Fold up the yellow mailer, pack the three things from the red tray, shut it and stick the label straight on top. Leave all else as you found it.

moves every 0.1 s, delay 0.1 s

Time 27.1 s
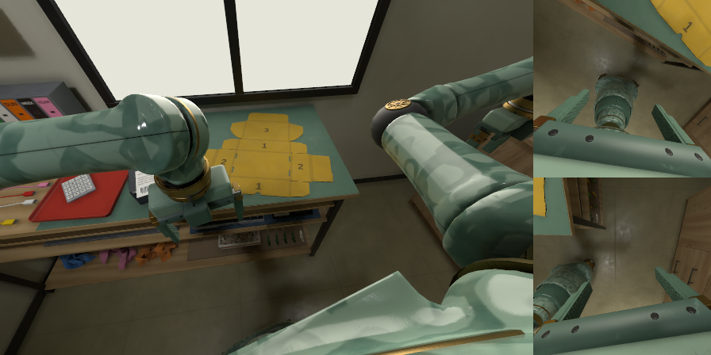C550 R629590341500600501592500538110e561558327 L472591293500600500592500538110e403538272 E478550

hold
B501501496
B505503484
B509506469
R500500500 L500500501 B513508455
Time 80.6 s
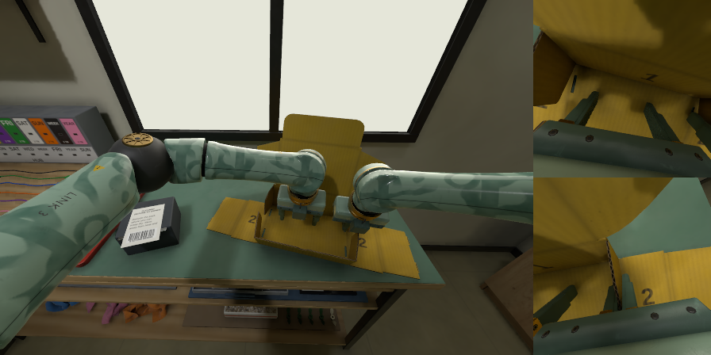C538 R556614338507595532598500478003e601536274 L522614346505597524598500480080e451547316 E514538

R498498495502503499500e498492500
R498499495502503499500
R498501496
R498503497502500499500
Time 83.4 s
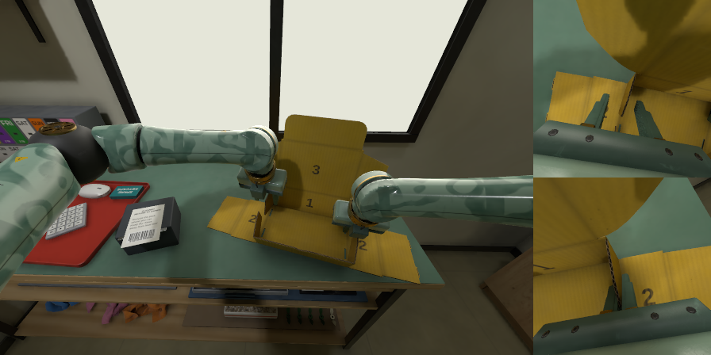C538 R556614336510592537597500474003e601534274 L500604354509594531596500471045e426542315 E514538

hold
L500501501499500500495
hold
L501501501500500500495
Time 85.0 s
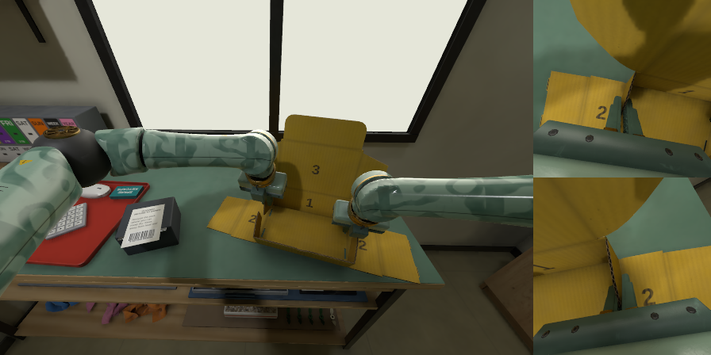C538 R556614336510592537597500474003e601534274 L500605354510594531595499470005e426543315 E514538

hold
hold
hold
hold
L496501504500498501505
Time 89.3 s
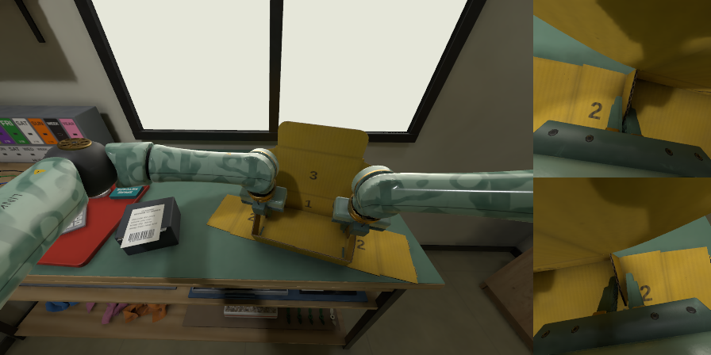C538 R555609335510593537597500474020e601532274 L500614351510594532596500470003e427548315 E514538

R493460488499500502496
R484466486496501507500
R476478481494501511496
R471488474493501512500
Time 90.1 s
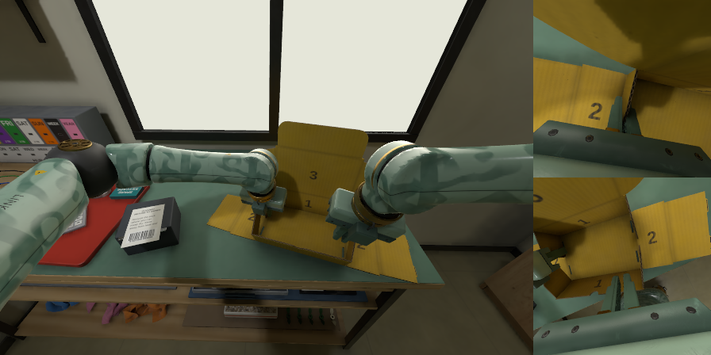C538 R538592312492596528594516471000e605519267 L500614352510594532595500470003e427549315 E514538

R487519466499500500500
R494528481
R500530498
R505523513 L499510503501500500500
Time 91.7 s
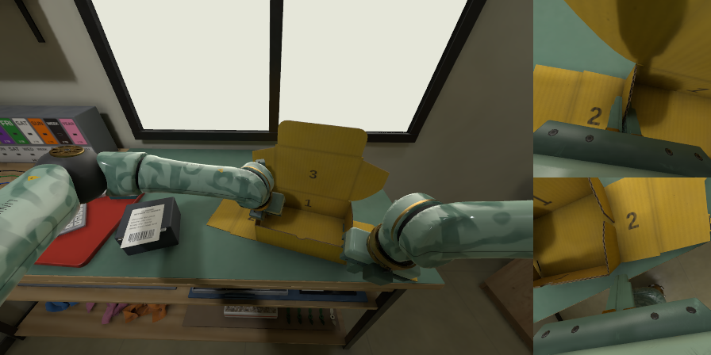C538 R549606304492596527594516471000e612527263 L500614353516586548595500470003e423551314 E514538

R549507501496500499500e523505470
R548508508494500499500
R548510513492500498500
R547511517490500497500
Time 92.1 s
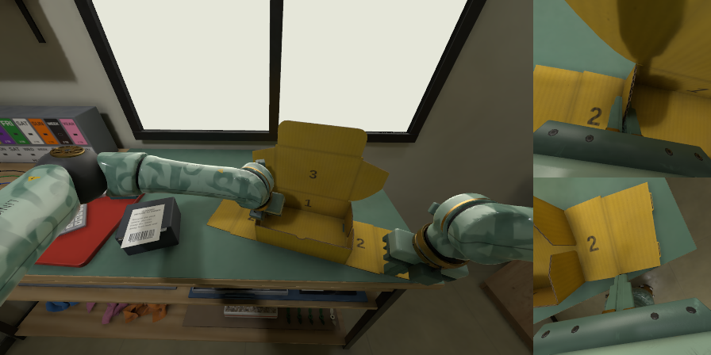C538 R570610306492598521594514470000e624531250 L500614353516586549595500470003e422551314 E514538

R547511519489500498500
R546510519488500498500
R543509518489500498500
R526506512494500498500
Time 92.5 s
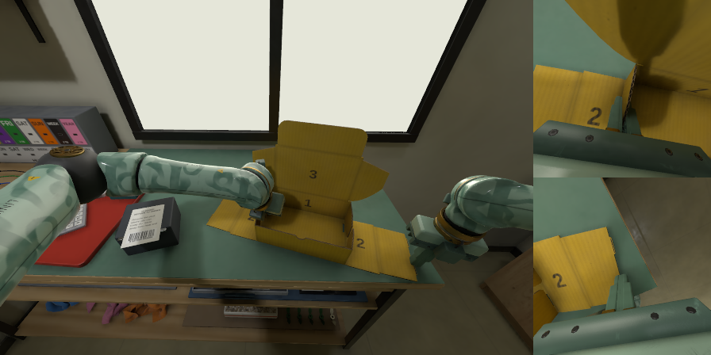C538 R590614313495600504595506469000e624534250 L500614353515586549595500470003e422551314 E514538

R508502504
hold
R500500501
R499500502500499500500
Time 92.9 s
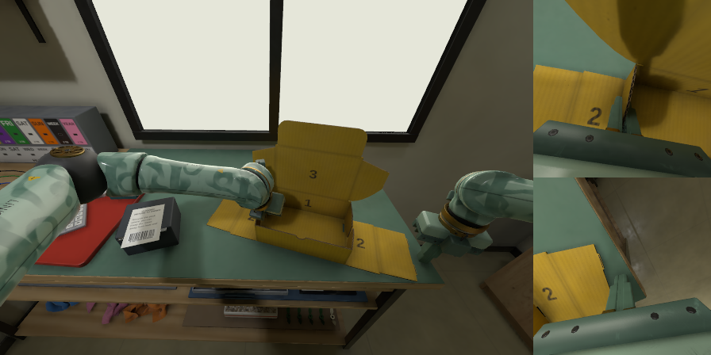C538 R595615315496600501595504469000e623535253 L500614353516586549595500470003e422551314 E514538

R495501505500498500500
R492501507501498500500
R492501506
R494500504
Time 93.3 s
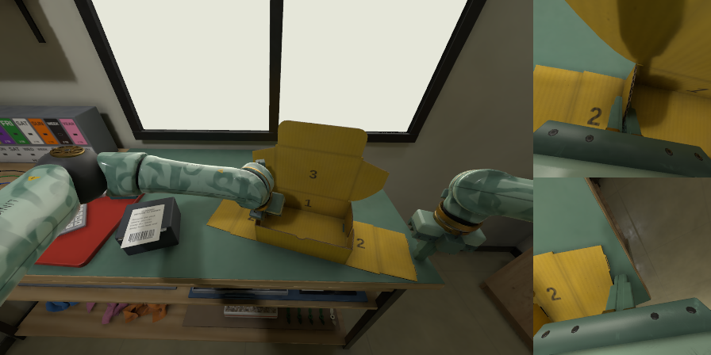C538 R593615317496600502596505471000e622535254 L500614353516586549595500470003e422551314 E514538

R495500503
R495501502
hold
R497500501
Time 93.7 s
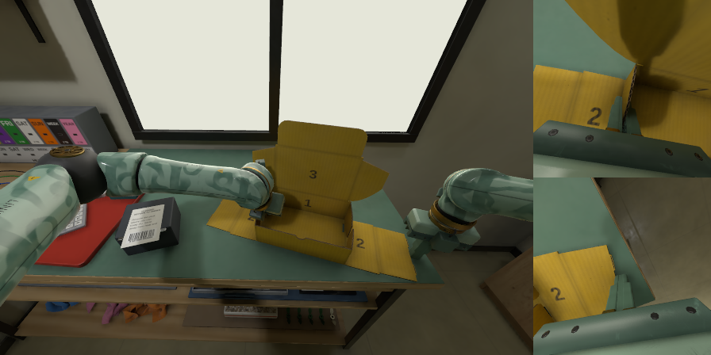C538 R591615318496600502596504471000e621535255 L500614353515586549595500470003e422551314 E514538

hold
hold
R497494501500500503500
R496489502501500505500
R494487502503500510500
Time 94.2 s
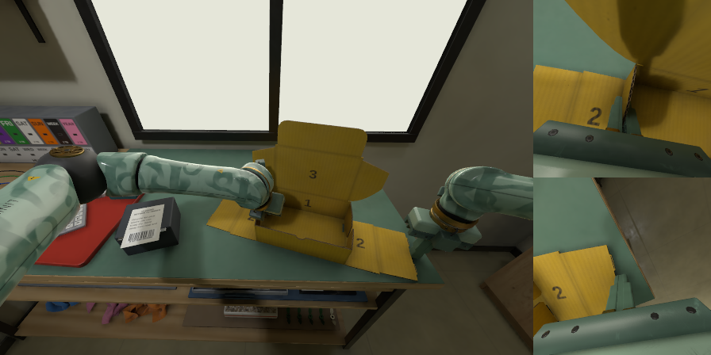C538 R591614318494600502595506471000e621535255 L500614353515586549595500470003e422551314 E514538

R492487502505500515500
R491489503505500518500
R490491503505500519500
R490492503506500519500
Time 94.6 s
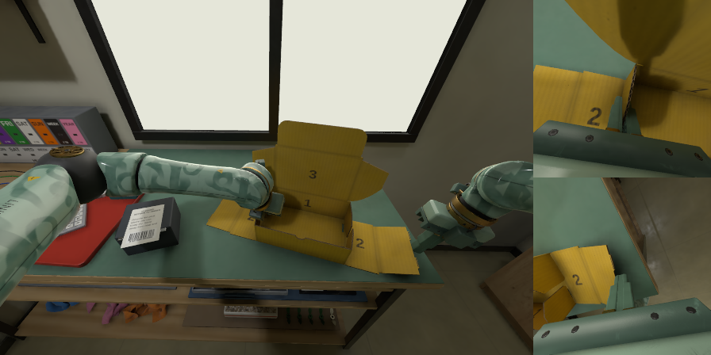C538 R589609318474596508592527472000e625537249 L500614354515586549595500470003e422551314 E514538

R489493503506500518500
R488495504505500518500
R488496504505499517500
R491499503503500511500
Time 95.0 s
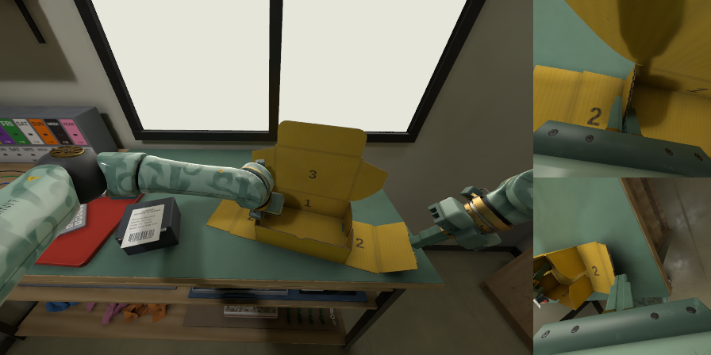C538 R586605319450585516582552475000e629542243 L500614354515586549595500470003e422551314 E514538

R496500502
hold
hold
R495499502502499508500
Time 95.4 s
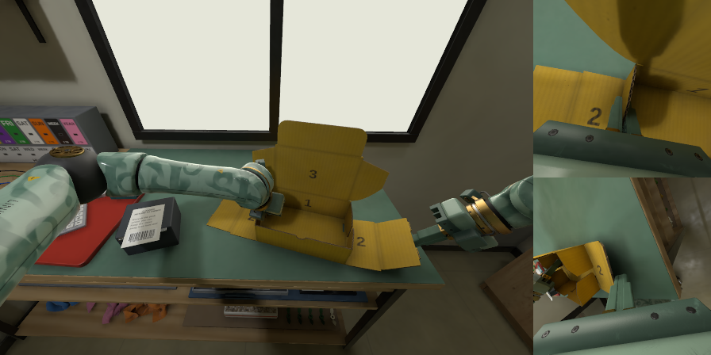C538 R585605320445582518578558476000e629544241 L500614353516586549595500470003e422551314 E514538

R490499504505499515500e501510497
R486506505504500514500e500513499
R483511506503500510500e498517503
R482506506e497514504
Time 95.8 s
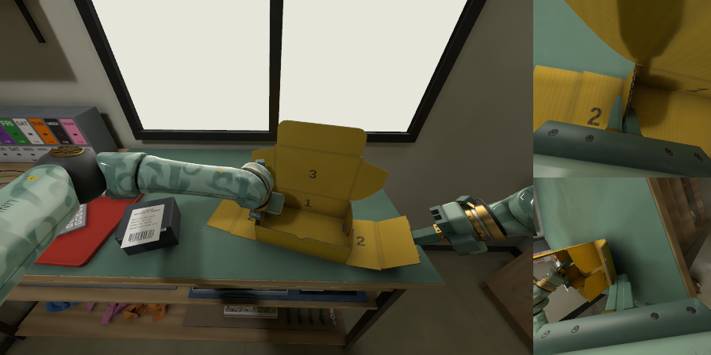C538 R580606321431570521567572480000e629548241 L500613353515586549595500470003e422551314 E514538

R479494507501500502536
R475485508
R479482507500500501540
R477482508500500500513
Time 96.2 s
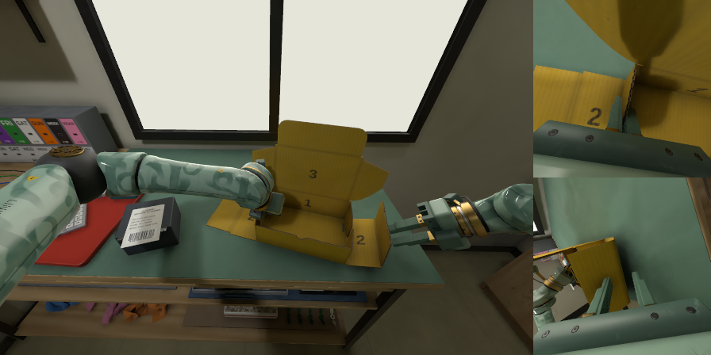C538 R573603323429567522565574481046e628551243 L500613353516586549595500470003e422551314 E514538

R473486509500500500505
R471489509
R471492509500500500507
R471494509500500499500
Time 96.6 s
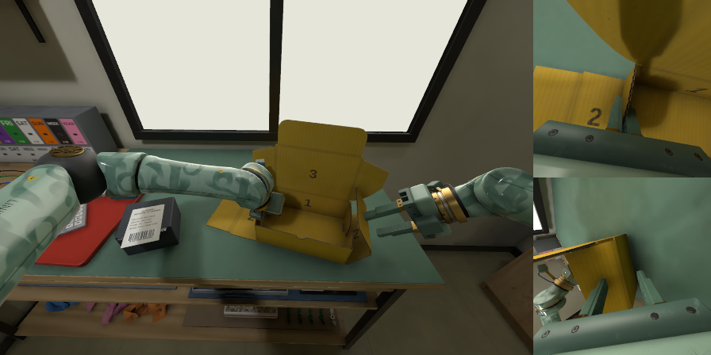C538 R561597327429567522564574481058e626548248 L500613353516586549595500470003e422551314 E514538

R472495509499499498506e489491518
R475497509498499496500
R480501508498500493503
R487506505497501488500
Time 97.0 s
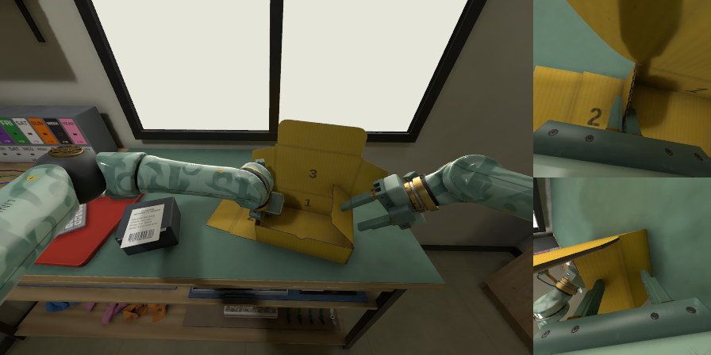C538 R550595330433571520568570480067e621545256 L500613353516586549595500470003e422551314 E514538

R492509503497501484500
R496509502498501482500
R498509502500502481500
R499509502501502481500
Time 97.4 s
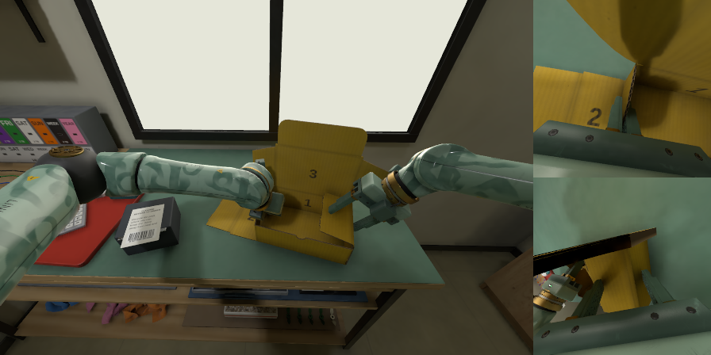C538 R547598331451585519582552476067e615537263 L500613353515586549595500470003e422551314 E514538

R499509502502502481496e479475514
R500509502503502482500e478475513
R501509502504503482496
R502510501505503482500
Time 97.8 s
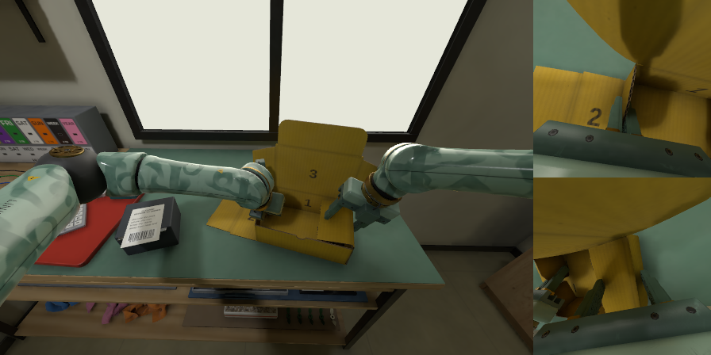C538 R547601332477594524592529475060e606526269 L500613353515586549595500470003e422551314 E514538

R502512501506503483496
R504513501508503484500e481494510
R505514501510502485496e487503509
R505513500511502487500e491508508
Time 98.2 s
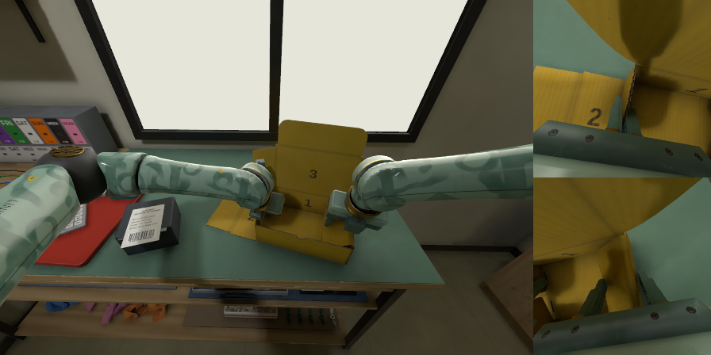C538 R548606332503593536596508472052e597520273 L500614354516586549595500470003e423551314 E514538

R505511500510502490496e497513506
R506506500507501495500
R507503499504500498496
R507502498
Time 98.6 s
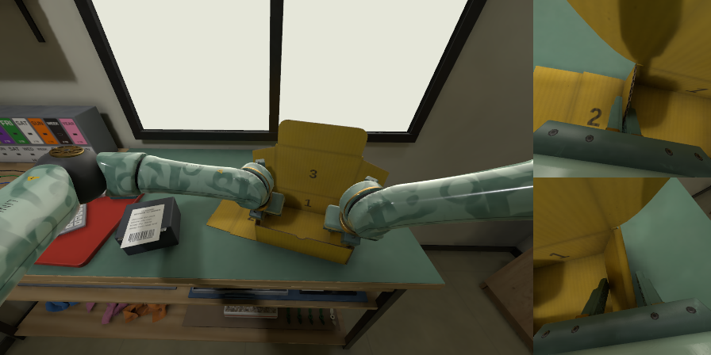C538 R550610332514587547596500471044e595524275 L500613353516585549595500470003e422551314 E514538

R507501498500500499496
R505501499
R502500500500500500496
hold
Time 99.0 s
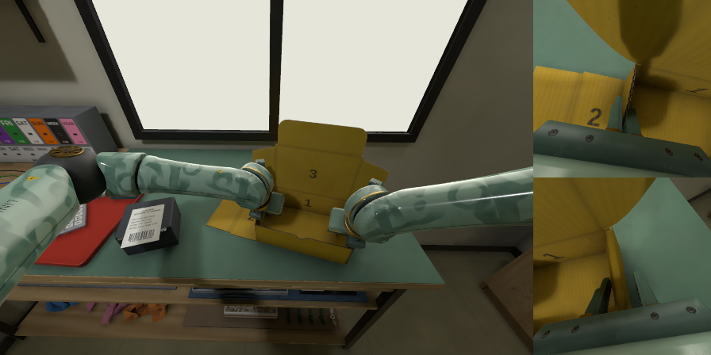C538 R553610331515586548596499471036e597524274 L500613353516585549595500470003e422551314 E514538

R501500501499500500496
hold
R501501501500501500496
hold
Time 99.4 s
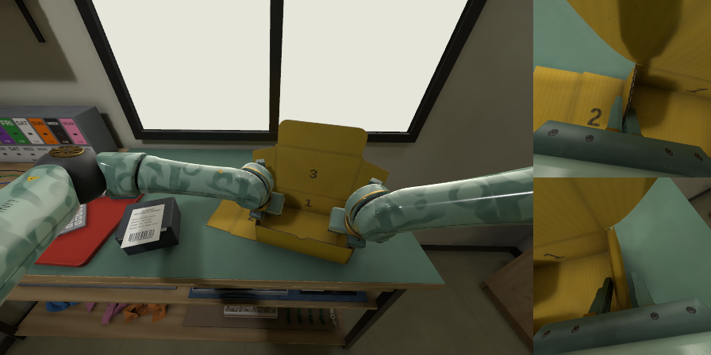C538 R552610331515587548596500471030e597524274 L500614353516585549595500469003e422551314 E514538

R502501500500500499496
hold
R502501500500500500496
hold
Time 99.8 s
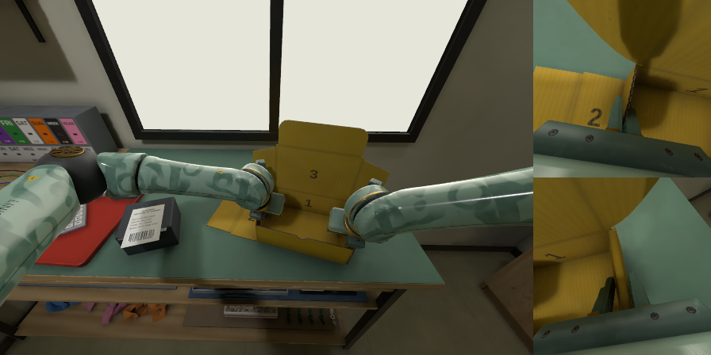C538 R552610331515586548596500471023e597524274 L501614353516585550595500469003e422551314 E514538

R503501500499500499496
hold
R502501501499501499496
hold
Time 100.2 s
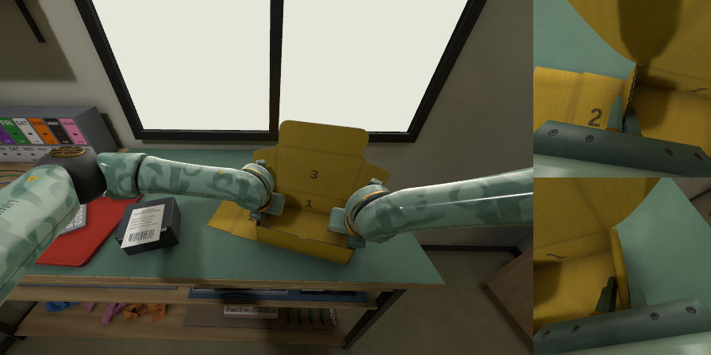C538 R552610331514587548596500471019e597525274 L501614353516585550595500469003e422551314 E514538

R502501501500500499496
hold
R501502501500500499496
R501505501
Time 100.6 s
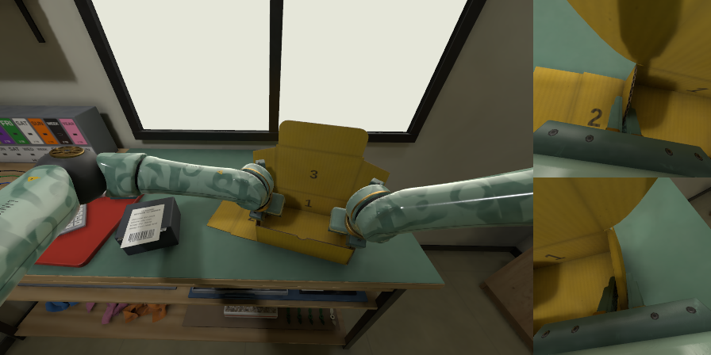C538 R553610331514586548596500471015e598524274 L500614353516585550595500469003e422551314 E514538

R500509501499500499496
R500513501
R500517501499500499497
R499517501499500500497
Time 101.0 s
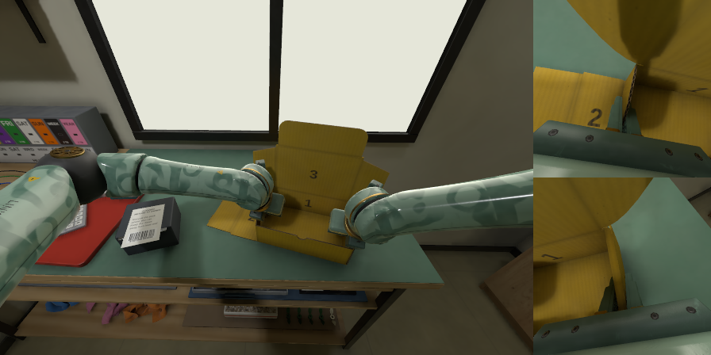C538 R553612332515586548596500471012e597525275 L500614354516585550595500469003e422552314 E514538

R499518500499500500497e502517503
R499518501499500500497e502516503
Re500512503
R499517501
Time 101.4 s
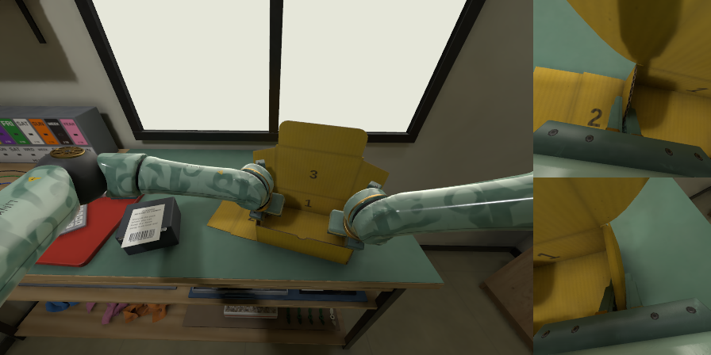C538 R553612332515587548596499470012e598528275 L500614354516585550595500469003e422552315 E514538

hold
R499516501
R499511501
R499505501500499500503
R499498501
R499493502501499500496
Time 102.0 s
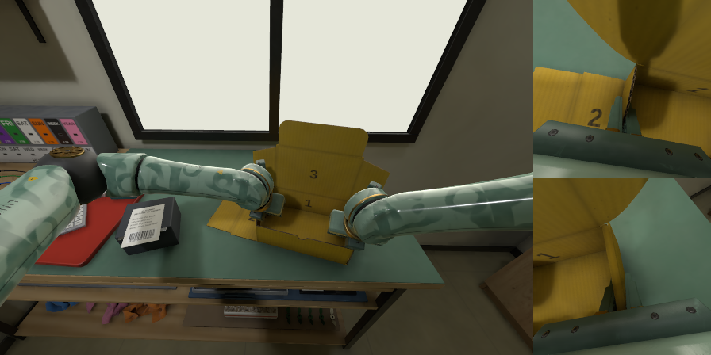C538 R553612331515587547596499470014e598527275 L500613353516585550595500469003e422551314 E514538

R499494502
hold
R499499501500500500497
hold
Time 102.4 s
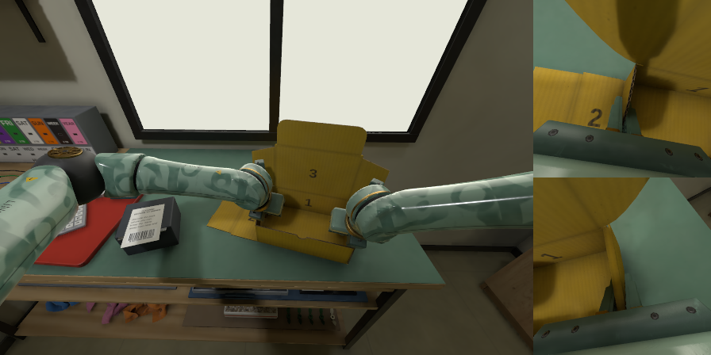C538 R553610331515587548596500471011e599526274 L500613353517585550595499469003e422551314 E514538

R498499501500500500500
R498500501
R498504501
R498508501501500501496
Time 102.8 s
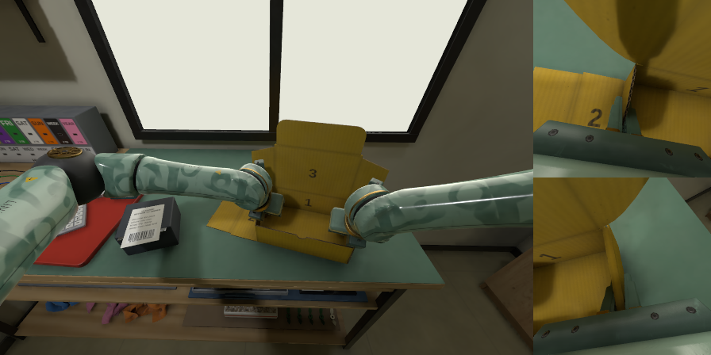C538 R553610331516587547596498471009e598526274 L500614353517585550595499469003e422552314 E514538

R498510501
R498512501500500500500
R498516501
R498519501
